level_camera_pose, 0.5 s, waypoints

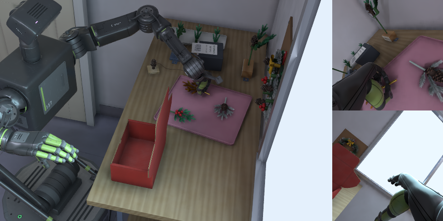R -242 927 746, 66 74 -12, 73 -67 -12, 96, tips 15 -12 123, 21 106 124, 4 106 125, -13 107 122, -28 104 102. L 217 1216 1362, -1 100 0, -48 0 -88, 0, tips 18 -37 106, 20 -52 108, 7 -44 66, -10 -41 58, -21 -40 53. Base. Camera 2051, 4 70 71, 100 -5 0
R440732437566574488573433488096t500500500i500500500m500500500r500500500l500500500 L554804590499600500452500412000t500500500i500500500m500500500r500500500l500500500 B500500500

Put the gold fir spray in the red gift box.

R439732437565575488573433487096 L546783584499600501442500418000t501496498i500505497m500500497r499499499l500499499 B501500500
